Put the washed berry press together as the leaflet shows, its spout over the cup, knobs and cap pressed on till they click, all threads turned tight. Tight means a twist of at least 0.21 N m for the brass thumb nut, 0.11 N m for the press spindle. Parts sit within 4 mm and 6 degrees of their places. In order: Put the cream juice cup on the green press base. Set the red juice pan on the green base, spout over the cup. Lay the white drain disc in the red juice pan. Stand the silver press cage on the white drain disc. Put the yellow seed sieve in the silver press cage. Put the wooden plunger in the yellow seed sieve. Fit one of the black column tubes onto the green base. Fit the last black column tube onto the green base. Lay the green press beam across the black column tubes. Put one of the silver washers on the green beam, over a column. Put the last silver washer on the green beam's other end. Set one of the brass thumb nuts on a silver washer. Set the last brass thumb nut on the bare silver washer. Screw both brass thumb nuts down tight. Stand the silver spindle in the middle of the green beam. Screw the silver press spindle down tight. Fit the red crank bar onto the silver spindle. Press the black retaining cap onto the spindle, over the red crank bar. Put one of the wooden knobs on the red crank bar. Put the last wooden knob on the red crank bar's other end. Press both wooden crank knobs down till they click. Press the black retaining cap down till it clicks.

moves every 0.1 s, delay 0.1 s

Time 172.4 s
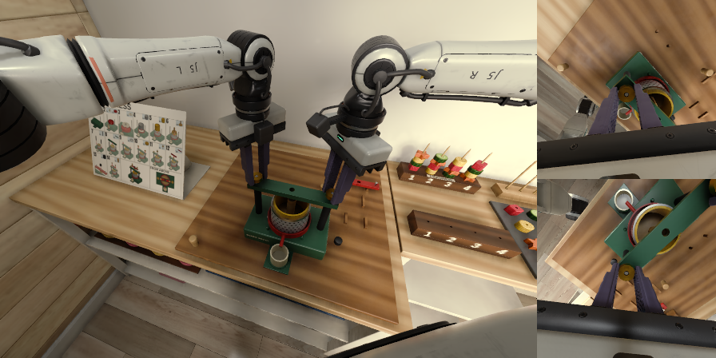C545 R536585323500600500490500599027e606513297 L492585337500600500591500541029e437515285 E486545

R500500500501558501500e500495498 L500500499499557500500
R500500500501558500500 L500500499500558499500
R500500500500557500500 L500500499500558499500
R500500500500557500500e500494498 L500500499500557500500
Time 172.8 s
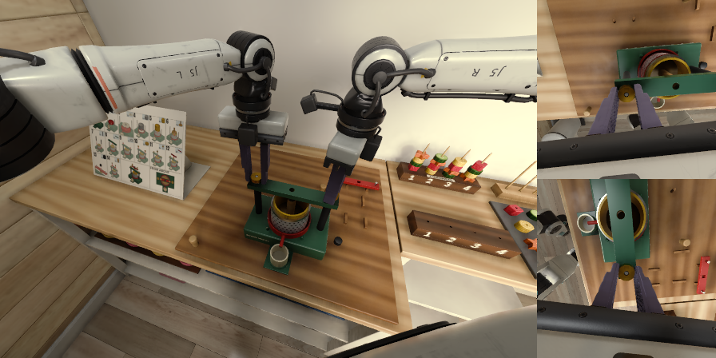C545 R536585323500600500571500571027e606512296 L492585337500600500589500455029e437518286 E486545

R500500500501557500500 L500500499500557500500
R500500500501557500500 L499500499499557500500
R500500500500558500500e499493498 L499500499500558500500
R500500500500558500500 L499500500500558500500
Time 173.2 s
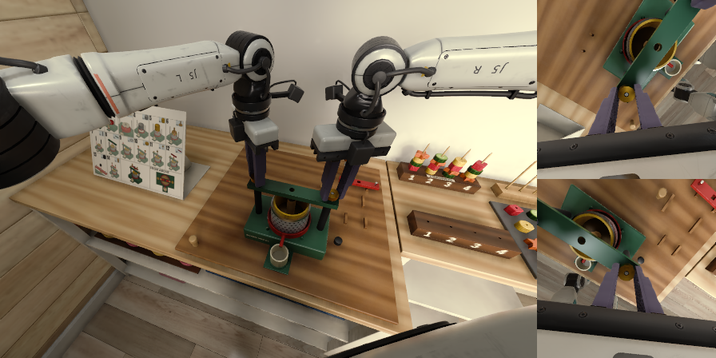C545 R536585323500600500600500491027e605509296 L492585337500600500522500403029e436520286 E486545

R500500500501557500500 L499500500500557500500
R500500500501557500500e499492497 L499500500500557500500
R500500500500557501500 L499500500500557501500
R500500500500557501500 L499500500500557500500
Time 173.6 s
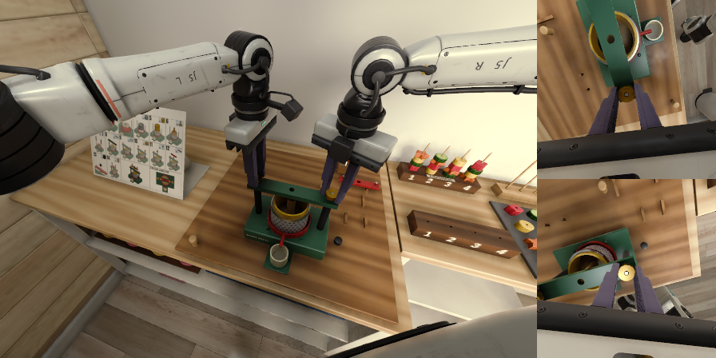C545 R536585323500600500556500417027e604505295 L492585337500600500439500421029e436521287 E486545

R500500500501554500511e498491498 L499500500500553500510
R500500500500533500500 L499500500500533500509
R500500500500511500500 L499500500500511500500
hold
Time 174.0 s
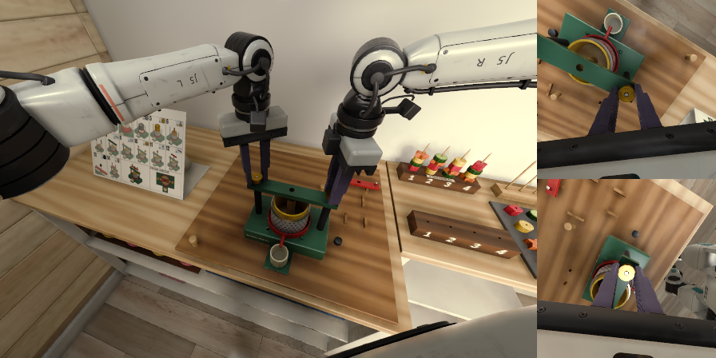C545 R536585323500600500497500400027e604504294 L492585337500600500404500472029e436523287 E486545

hold
R499500500
L501500500500500500500
hold
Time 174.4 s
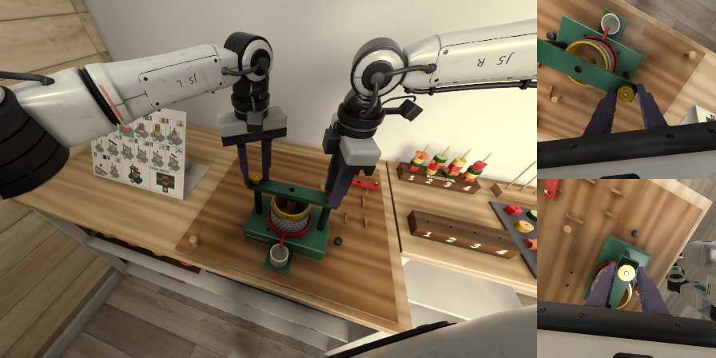C545 R536585323500600500497500400038e604504295 L492585337500600500404500472038e436523287 E486545

hold
hold
R500500500500475500500 L500500500500475500500
R500500500500451500500 L500500500500451500500
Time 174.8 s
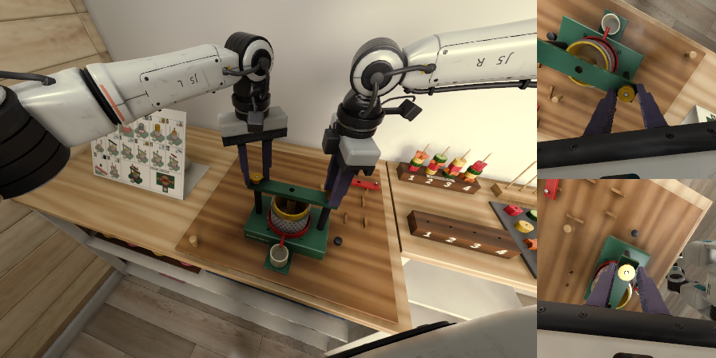C545 R536585323500600500502500400038e604504295 L492585337500600500406500467038e436522287 E486545

R501500500500444500500e503505500 L500500500500444500500
R500500500500443500500 L500500500500443500500e501493499
R500500500500443500500 L500500500500442500500
R500500500500443500500 L500500500500442500500
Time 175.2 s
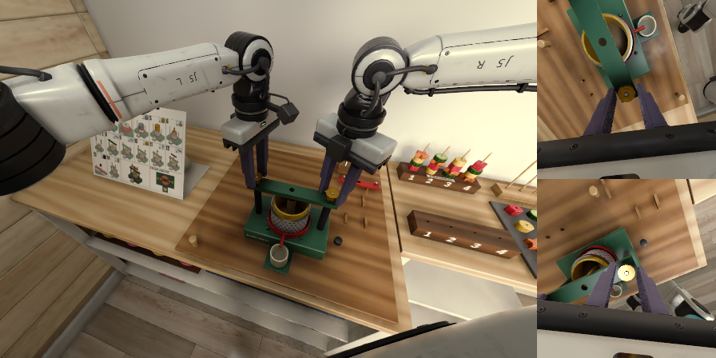C545 R536585323500600500570500429038e605506295 L492585337500600500454500411038e436520287 E486545

R500500500500442499500 L500500500500443500500
R500500500500442499500e501504502 L500500500500443500500
R500500500500443500500 L500500500500443500500
R500500500500443500500 L500500500500443500500
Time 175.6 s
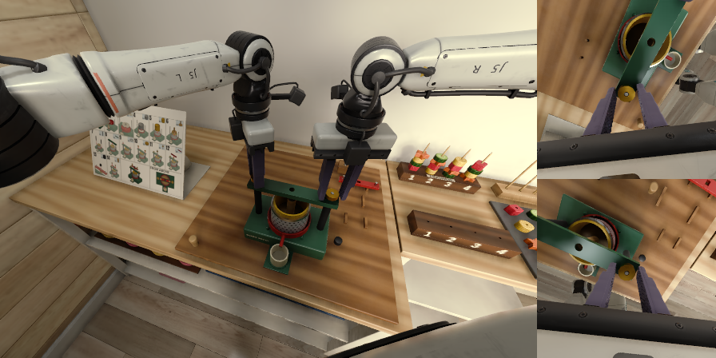C545 R536585323500600500598500520038e606510296 L492585337500600500550500413038e437518286 E486545

R500501500500443500500e501505501 L500500500500443500500
R500500500500443500500 L500500500500443500500
R500500500500443500500 L500500500500442500500
R500500500500443499500e500504501 L500500500500442500500
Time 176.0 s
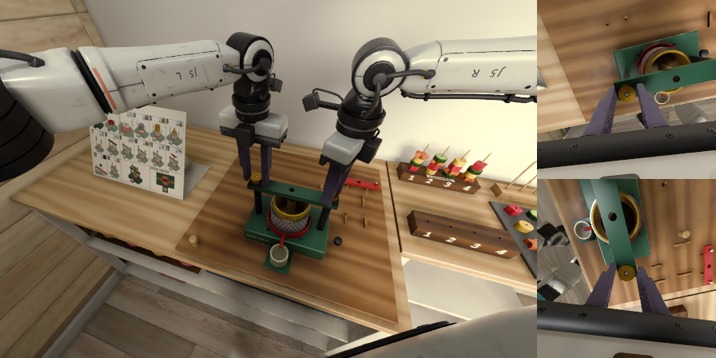C545 R536585323500600500547500588038e606513297 L492585337500600500599500483038e437516286 E486545

R500500500500443499500 L500500500500443500500
R500500500500442500500 L500500500500443500500
R500500500499442500500e501504501 L500500500500443500500
R500500500500443499500 L501499500500443500500
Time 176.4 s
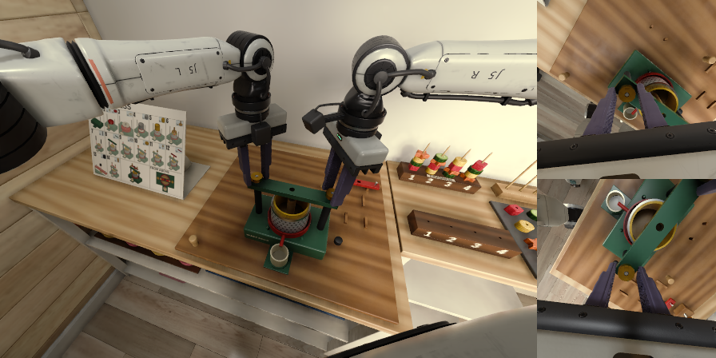C545 R536585323500600500461500592038e607515297 L492585337500600500575500566038e437514285 E486545

R500500500500443499500 L500500500500443500500
R500500500500446500478e500503501 L500500500500446500478e504491498
R500500500500465500500 L500500499499465500500
R500500500500486500500 L500500500500486500500
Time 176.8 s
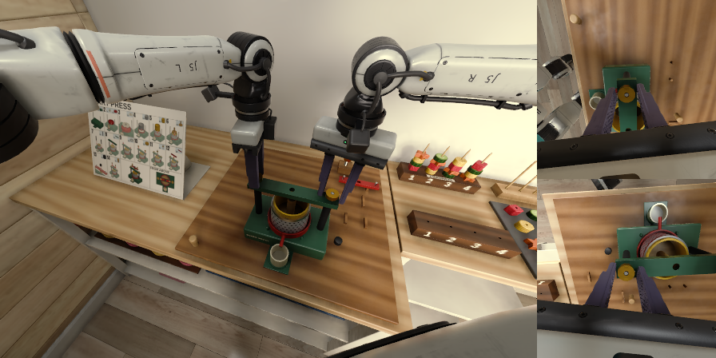C545 R536585323500600500409500541038e607516297 L492585337500600500510500599038e438512284 E486545

L500500500500497500500
R500500500500501500500 L500500500500501500500
R500500501500503500500 L500500500500503500500
R500500501500507500500 L500500500500507500500
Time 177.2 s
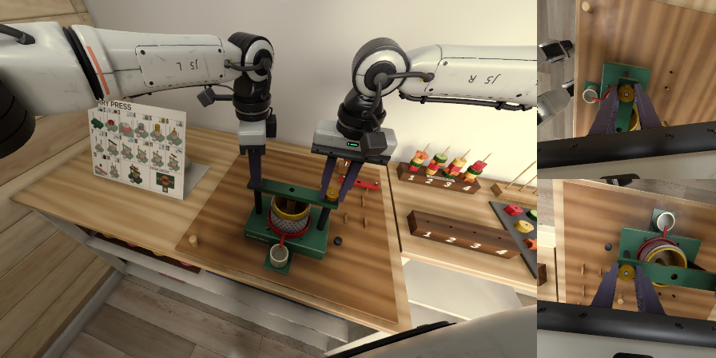C545 R536585323500600500405500530029e607516298 L492585337500600500499500600029e439511284 E486545

R500500501500526500500 L500500500500526500500
R500500500500547500500 L500500500500547500500
R500500500500556500500e499495499 L500500500500555500500
R500500500500557500500 L500500500500557500500
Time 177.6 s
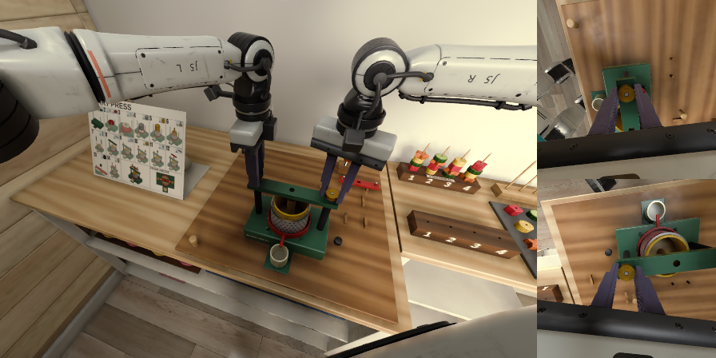C545 R536585323500600500431500572029e606515297 L492585337500600500547500588029e438513285 E486545

R500500500500557500500e500493498 L500500500500557500500
R500500500500557500500 L500500500500557500500
R500500500501558500500 L500500500500558500500
R500500500501558501500e500495498 L500500500500558500500
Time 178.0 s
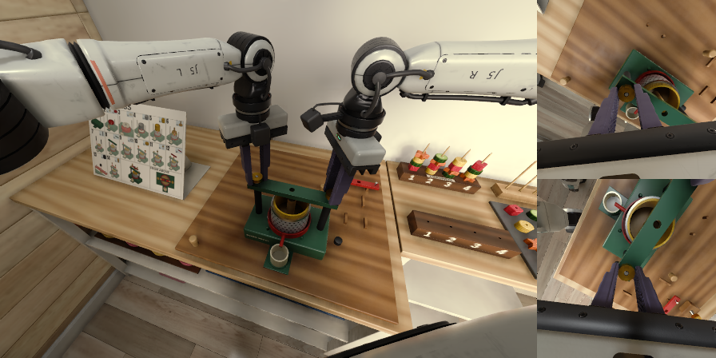C545 R536585323500600500501500600029e606513297 L492585337500600500595500531029e437515286 E486545

R500500500500557501500 L500500500500557500500
R500500500500557500500 L500500500500557500500
R500500500500557500500e499493498 L500500500500557500500
R500500500500557500500 L500500500500557500500
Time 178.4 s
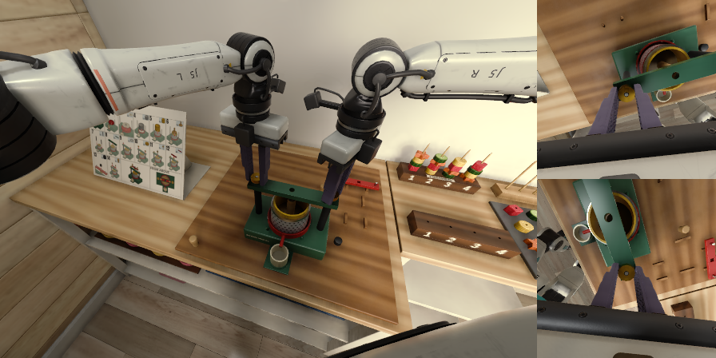C545 R536585323500600500584500554029e606511296 L492585337500600500577500437029e437518286 E486545

R500500500500558500500 L500500500500557500500
R500500500500558501500e498493498 L500500500500558500500
R500500500500557500500 L500500500500558500500
R500500500501557500500 L500500500500557500500
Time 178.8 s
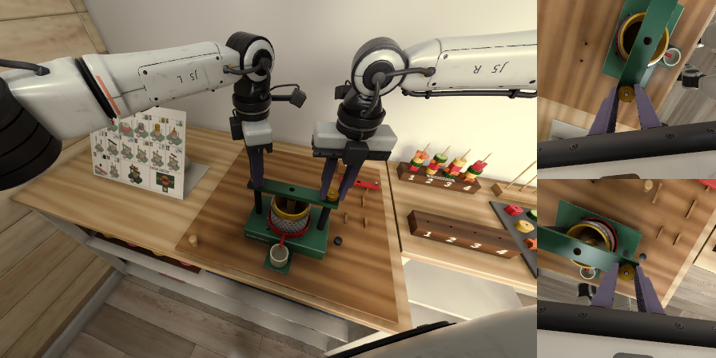C545 R536585323500600500595500469029e605508296 L492585337500600500500500400029e436520287 E486545

R500500500501557501500 L500500500500557500500
R500500500500557501500e497493498 L500500500500557500500
R500500500500558500500 L500500500500558500500
R499500500500554500510 L500500500500554500510
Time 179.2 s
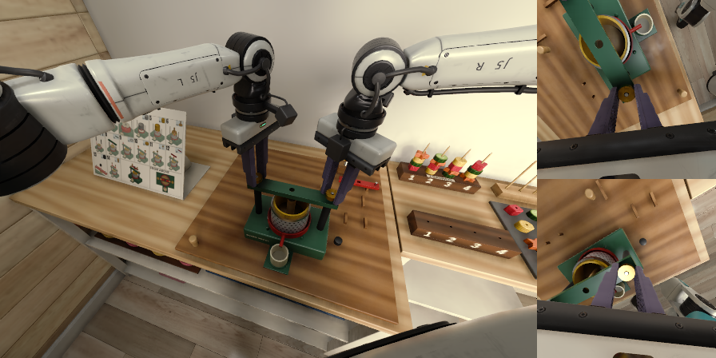C545 R536585323500600500537500407029e604505295 L492585337500600500423500436029e436522287 E486545

R499500500500533500500 L500500500500533500500
hold
hold
R500500500500500500500 L500500500500500500500
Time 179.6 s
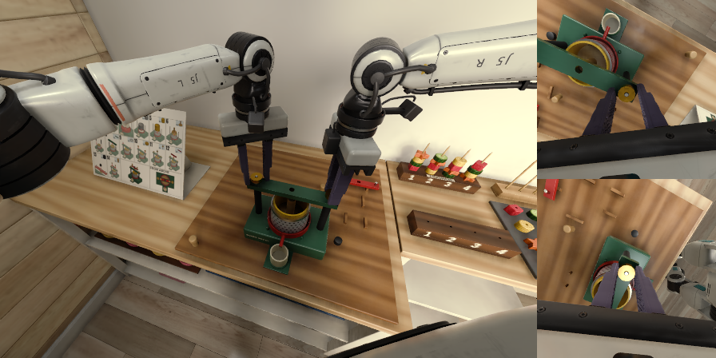C545 R536585323500600500497500400034e604504295 L492585337500600500404500472039e436522287 E486545

hold
hold
hold
hold
R500500500500475500500e501501500 L500500500500475500500
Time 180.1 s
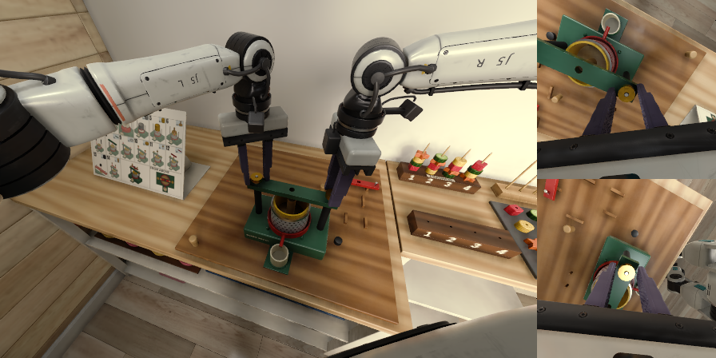C545 R536585323500600500497500400039e604504295 L492585337500600500404500472039e436522287 E486545

R500500500500451500500 L500500500500451500500
R500500500500443500500 L500500500500444500500
R500500500500443500500e502505501 L500500500500443500500
R500500500500443500500 L500500500500442500500
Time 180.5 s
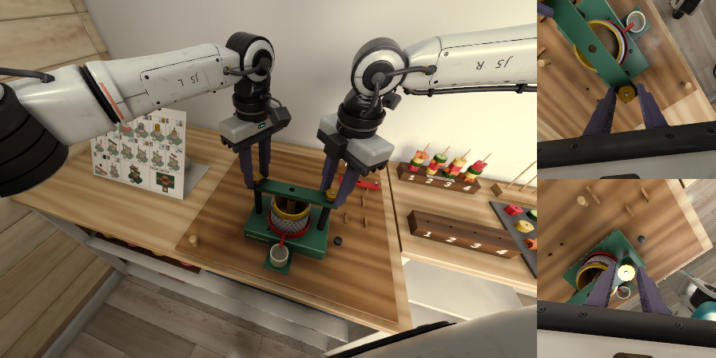C545 R536585323500600500562500422039e605507295 L492585337500600500444500417039e436521287 E486545

R500500500500443500500 L499500500500442500500e499493498
R500500500500443500500 L500500500500443500500
R499500500500442500500 L500500500500443500500
R500500500500442499500e500504502 L500500500500443500500
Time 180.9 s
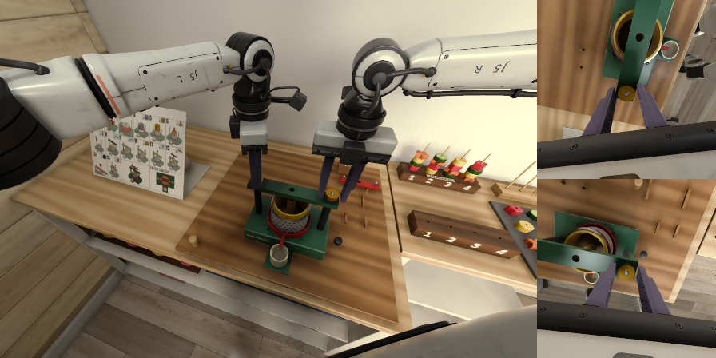C545 R536585323500600500600500498039e606510296 L492585337500600500529500404039e437519286 E486545

R500500501500443500500 L499500500500443500500
R500500500500443500500 L500500500500443500500
R500500500500443500500e501505501 L500500500500442500500
R500500500500443500500 L501500500500442500500
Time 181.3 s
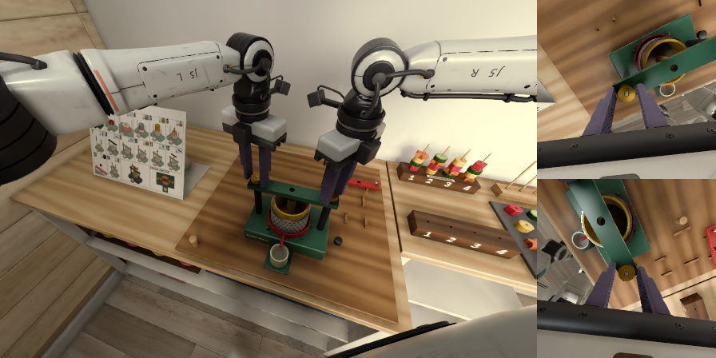C545 R536585323500600500565500576039e606512297 L492586337500600500592500462039e437517286 E486545

R500500500500443500500 L500500500500443500500
R500501500500443500500e500503501 L500500500500443500500
R500500500500443499500 L500499500500443500500
R500500500500442499500 L499500500500443500500
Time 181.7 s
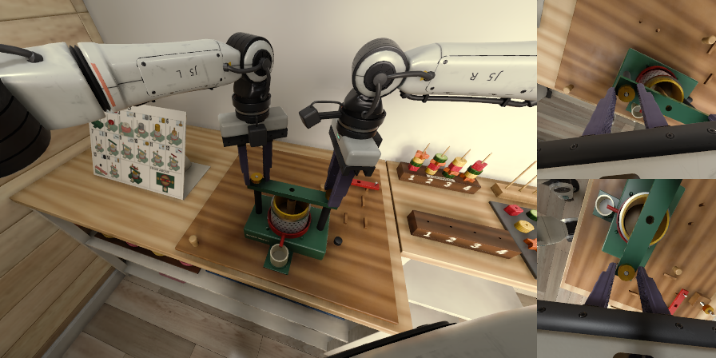C545 R536586323500600500494500600039e606514297 L492586337500600500593500538039e437516286 E486545

R500500500500442500500 L500500499500443500500
R500500500500443500500e501503500 L500500500500443501500
R500500500500447499477 L501500500499446500477
R500500500500465499500 L500500500500465500500
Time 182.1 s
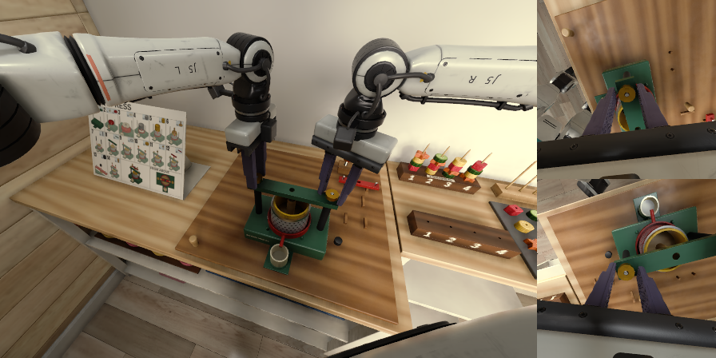C545 R536586323500600500419500558039e607516297 L492586337500600500530500595039e438513285 E486545

R500500500500486500500 L500500500500486500500
L500500500
R500500500500501500500 L500500500500501500500
R500500500500502500500 L500500500500503500500
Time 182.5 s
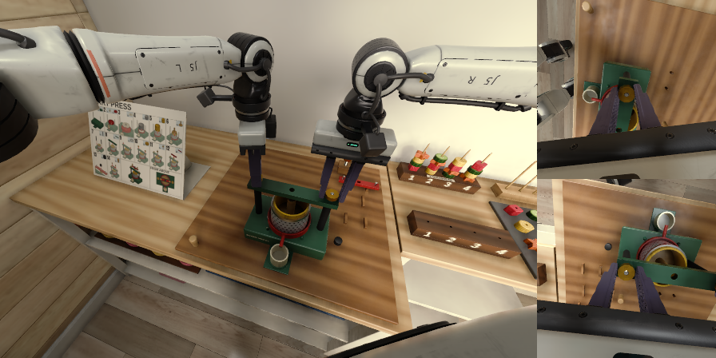C545 R536585323500600500404500530029e607517298 L492585337500600500498500600027e438512285 E486545

R500500500500506500500 L500500500500507500500
R500500500500526500500 L500500500500526500500
R500500500500547501500e499493498 L500500500500547500500
R500500500500556501500 L500500500500555500500
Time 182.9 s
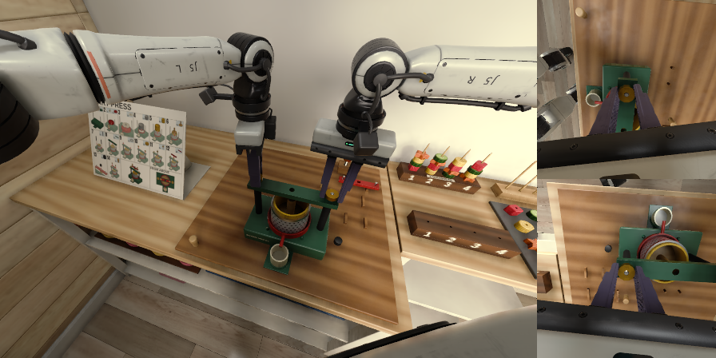C545 R536585323500600500417500556029e606515297 L492585337500600500527500596027e438513285 E486545

R500500500500557501500 L500500499500557500500
R500500500500557501500 L500500499500557500500
R500500500500558501500e498495499 L500500499500557500500
R500500500501558500500 L500500499500558500500
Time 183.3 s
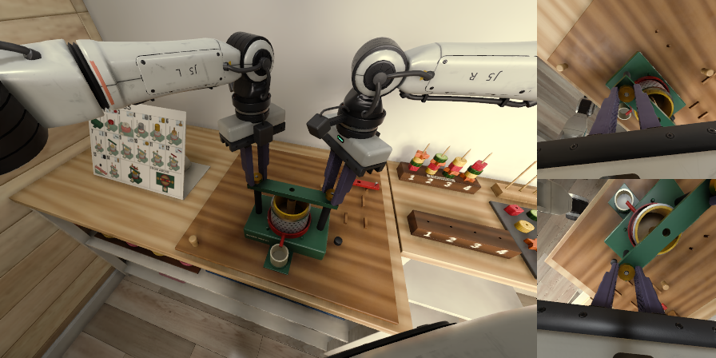C545 R536585323500600500490500599029e606514297 L492585337500600500591500541027e437516286 E486545

R500500500501557500500 L500500499500558500500
R500500500501557500500e499495499 L500500499500557500500
R500500500501557500500 L500500499500557500500
R500500500501557500500e499493498 L500500499500558500500
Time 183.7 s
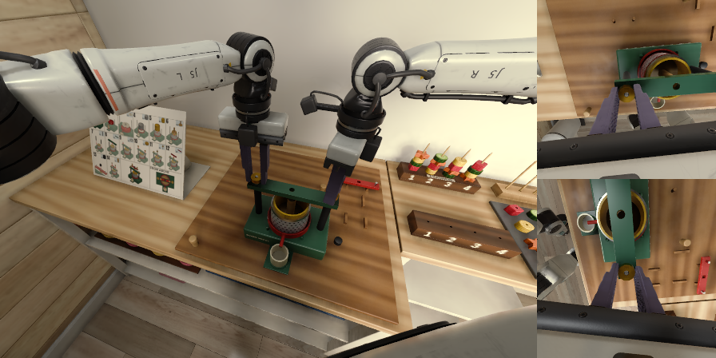C545 R536585323500600500570500571029e606512296 L492585337500600500590500455027e437518286 E486545

R500500500501558500500 L499500499500558500500
R500500500500558500500 L499500499500557500500
R500500500500557500500e499492498 L499500499500557500500
R500500500501557500500 L499500500500557500500
